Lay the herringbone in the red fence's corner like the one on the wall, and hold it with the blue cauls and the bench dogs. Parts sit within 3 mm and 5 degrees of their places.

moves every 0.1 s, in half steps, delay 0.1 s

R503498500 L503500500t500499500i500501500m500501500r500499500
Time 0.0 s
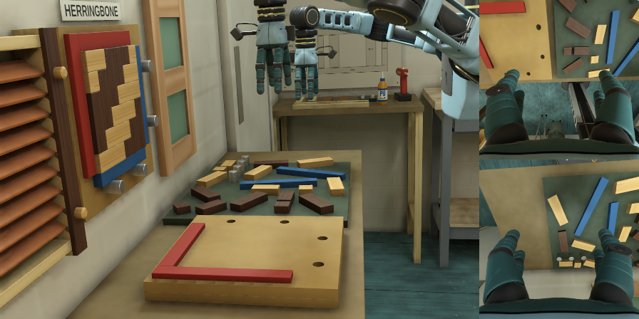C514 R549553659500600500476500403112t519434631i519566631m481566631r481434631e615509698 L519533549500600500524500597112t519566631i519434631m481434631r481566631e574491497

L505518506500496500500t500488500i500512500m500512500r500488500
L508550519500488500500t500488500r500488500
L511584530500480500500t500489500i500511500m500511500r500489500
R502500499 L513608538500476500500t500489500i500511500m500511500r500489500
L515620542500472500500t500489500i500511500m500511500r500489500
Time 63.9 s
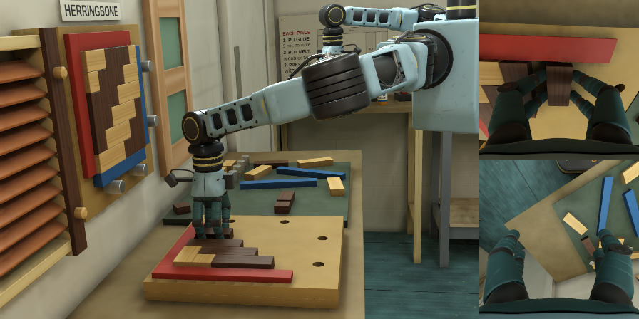C514 R570553666500600500436500423112t519434631i519566631m481566631r481434631e646509672 L482602509501600500518500598031t518524631i519477631m481476631r481523631e539526462

hold
Lt500497499i500506499m500506499r500494499
Lt500501500i500501500m500501500r500501500
Lt500502500i500498500m500498500r500502500
L503498500498500501500t500504500i500496500m500496500r500504500
L503494500485500504500t500503500
L504488502471500508500m500498500r500503500
L503484503458500511500i500498500
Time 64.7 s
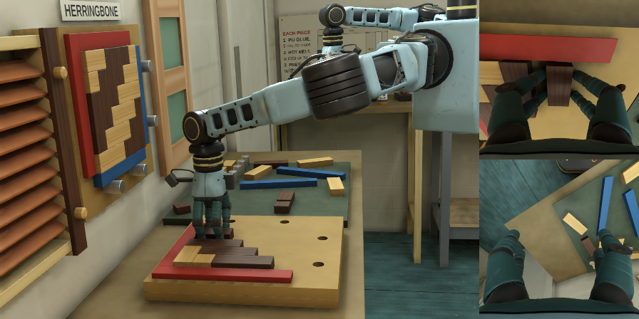C514 R570553666500600500436500423112t519434631i519566631m481566631r481434631e646509672 L482602509500600498518502598038t518528631i519473631m481472631r481527631e539526462

L503482503455500511500t500501500
L492486491468500508500m500499500r500501500
L484492474483500504500
L484496464
L490498465
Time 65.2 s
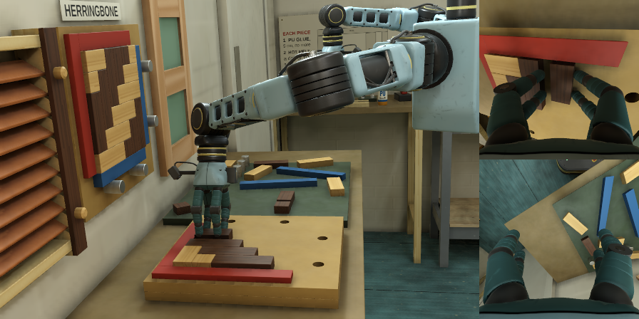C514 R570554666500600500436500423112t519434631i519566631m481566631r481434631e646509672 L481599507494596473517528594041t518529631i519472631m481471631r481529631e534525467

hold
L500498490
hold
hold
L502500499
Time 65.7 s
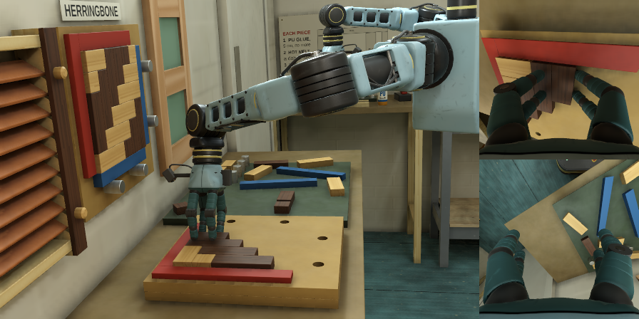C514 R570553666500600500436500423112t519434631i519566631m481566631r481434631e646509672 L480599503494596472517529594043t518530631i519471631m481471631r481530631e535525466

hold
L503498503t500498500
L503498507t500498501
L509484518500498500500r500499500
L519460531501496502500
L537452550505488503500
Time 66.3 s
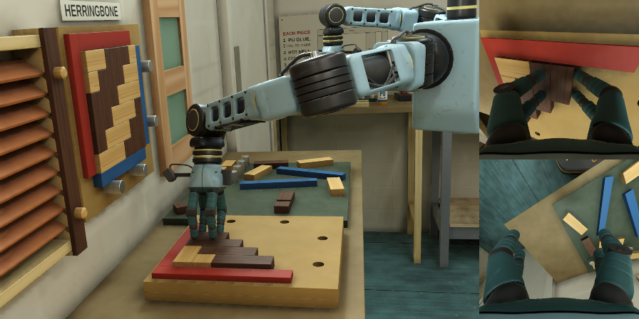C514 R570553666500600500436500423112t519434631i519566631m481566631r481434631e646509672 L480598504494596472517529594041t518529631i519471631m481471631r481529631e535525466

L556464573511476504500t500501499
L571484592517468505500
L579498601518462503500
L581504604518460503500
L582506606518458503500
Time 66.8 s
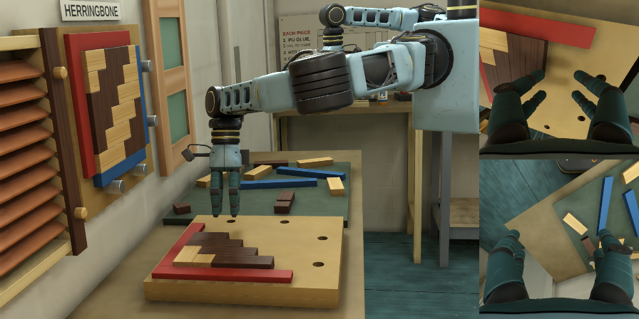C514 R570553666500600500436500423112t519434631i519566631m481566631r481434631e646509672 L491592520495598479500521598042t518529631i519471631m481471631r481529631e533525467

L581506607520458502500
L581504607518458501500
L582504606519458498500e462494548
L581506604519460498500e460494555
L576506598519462498500e463494556
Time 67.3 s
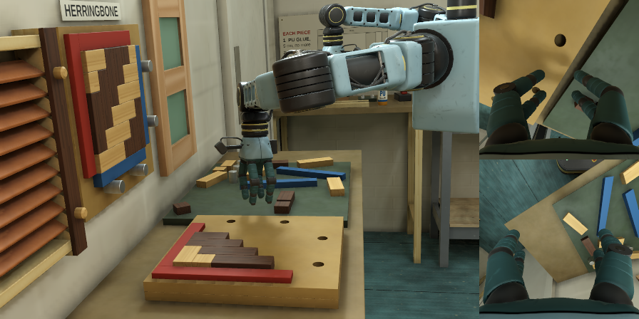C514 R570553666500600500436500423112t519434631i519566631m481566631r481434631e646508672 L507594542497599490470509595042t518529631i519471631m481471631r481529631e527525475

L567506587516466497500
L551502564512474498500
L532500536
L514500514
hold
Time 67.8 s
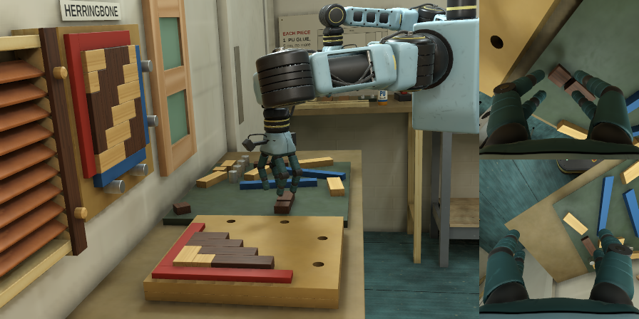C514 R570553666500600500436500423112t519434631i519566631m481566631r481434631e646509672 L520595559499600499450501586042t518529631i519471631m481471631r481529631e521524485

L502500499502500499500
hold
L502500499498500501500
L507508492487500506500
L511518488473500511500
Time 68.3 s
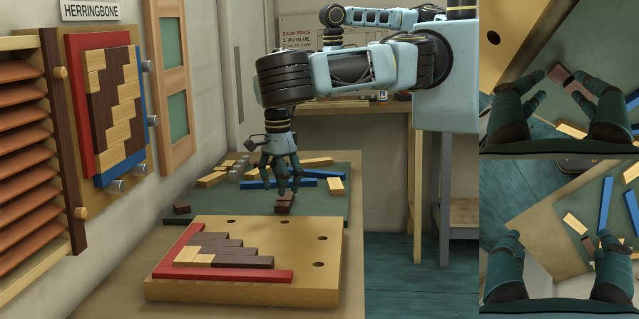C514 R570553666500600500436500423112t519434631i519566631m481566631r481434631e646509672 L520595560500600500449500586042t518529631i519471631m481471631r481529631e521524485

L513524487464500516500
L511526491463500517500
L507524497473500514500
L505520496
L503514495
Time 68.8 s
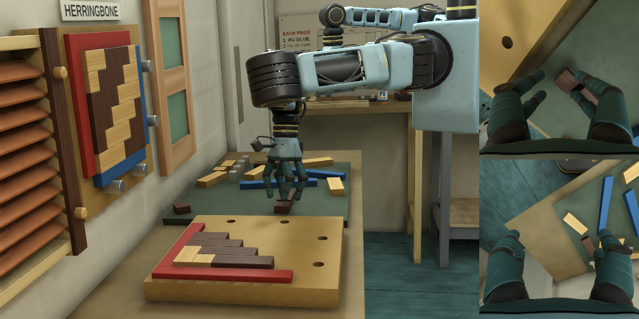C514 R570553666500600500436500423112t519434631i519566631m481566631r481434631e646509672 L522599557490597478448514584042t518529631i519471631m481471631r481529631e516525496

L501506492
L498502481
L496500473
L495500471
L496498475
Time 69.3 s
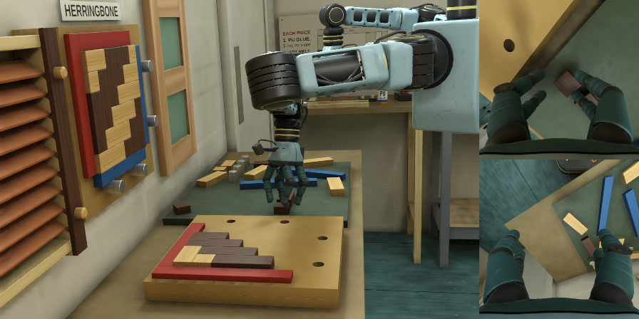C514 R570553666500600500436500423112t519434631i519566631m481566631r481434631e646509672 L521601555489597476448515584042t518529631i519471631m481471631r481529631e517526495

L497492484
L501486492502500499500
L500480500512500493500
L498478504526500487500
L495478509536500484500
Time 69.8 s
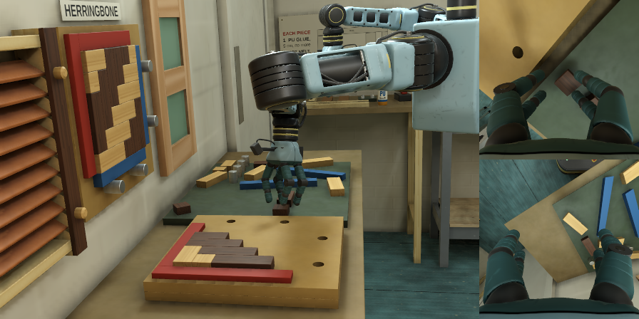C514 R570553666500600500436500423112t519434631i519566631m481566631r481434631e646509672 L520600552490597478448514585042t518529631i519471631m481471631r481529631e518525490

L494484512539500484500
L495490509528500487500
L498496507
hold
L501498502
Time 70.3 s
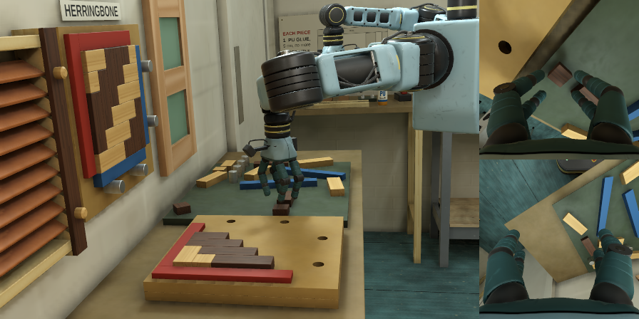C514 R570553666500600500436500423112t519434631i519566631m481566631r481434631e646509672 L519597554500600500449500586042t518529631i519471631m481471631r481529631e524525480

hold
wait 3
L502500499
hold
hold
L500522497501496502500t500496500i500505500m500504500r500495500
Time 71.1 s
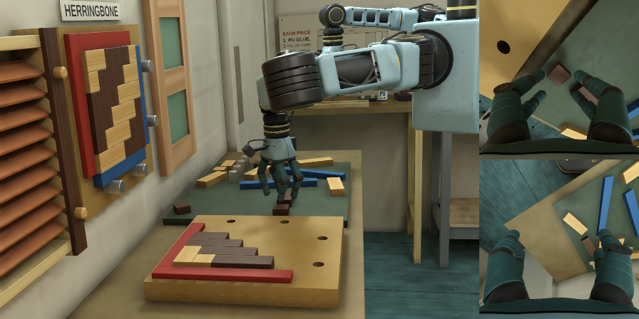C514 R570553666500600500436500423112t519434631i519566631m481566631r481434631e646509672 L519597554500600500449500586042t518529631i519471631m481471631r481529631e524525480

L500544497501492502500
L500556497t500496500m500504500r500495500
L502550499t500499500i500503500m500503500
L502532499t500495499i500508498m500508498r500492498
Lt500499500i500502500m500502500r500498500
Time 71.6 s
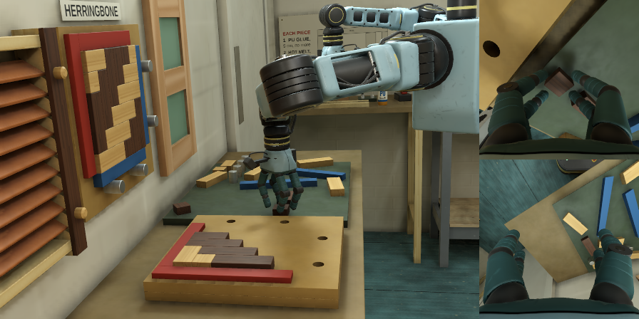C514 R570553666500600500436500423112t519434631i519566631m481566631r481434631e646509672 L519605554500600500446500584033t518525631i519476631m481475631r481524631e523527481

Lt500496500i500506499m500506499r500493499
Lt500500501i500497501m500498501r500503501
hold
hold
Lt500495500i500504500m500504500r500496500
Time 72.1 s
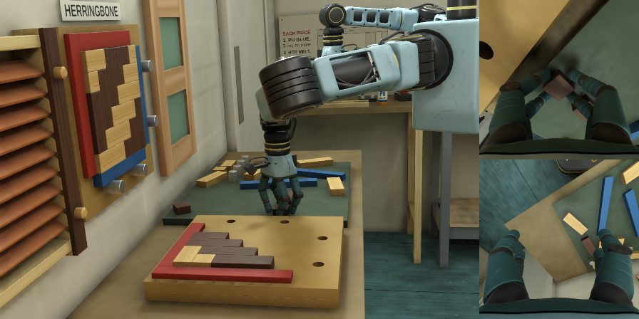C514 R570553666500600500436500423112t519434631i519566631m481566631r481434631e646509672 L519607554500600501446499584027t518522631i519479631m481479631r481521631e523527481

Lm500504500r500495500
Lt500495500m500504500r500495500
Lt500495500i500504500m500504500r500495500
Li500504500m500504500
L503494500500502500500t500498499i500503499m500502499r500497499
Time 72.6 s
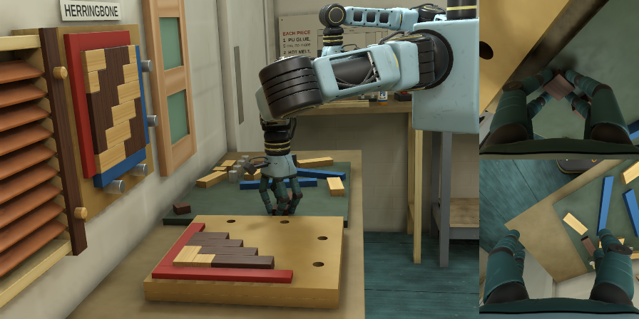C514 R570553666500600500436500423112t519434631i519566631m481566631r481434631e646509672 L519607554500600501446499584017t518516631i519483631m481482631r481516631e523527481

L503470500500504500500t500496498i500507497m500507497r500493497e498486501
L502444499500510500500t500493497i500512495m500512495r500488495
L498432494500522500500
L493436488498534501500
L485450478498542501500
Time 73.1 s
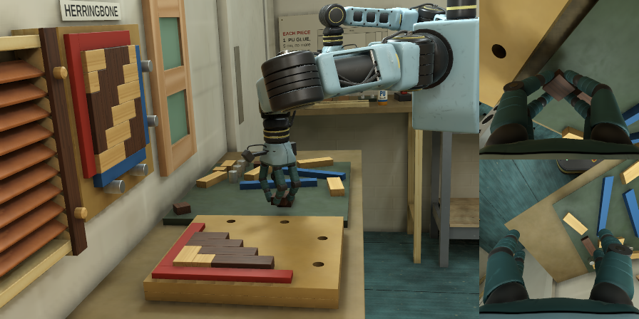C514 R570553666500600500436500423112t519434631i519566631m481566631r481434631e646509672 L519598554500600501453499588013t519514630i519485630m481484630r481515630e524525480

L476462470498544501500m500510497
L468476464499546498500
L463486460499546498500
L463492458500546500500
L462496456498546501500
